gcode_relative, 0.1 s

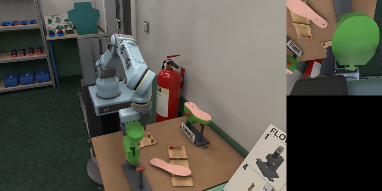R 714 -11 236, -6 4 -100, -3 -100 -4, 64. Camera 1311 -233 698, -83 31 -46, 36 93 -1

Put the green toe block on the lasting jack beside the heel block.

G91 G1 X6.5 Y-6.9 Z-8.4 A-0.4 B0.4 C3.4 S55.0
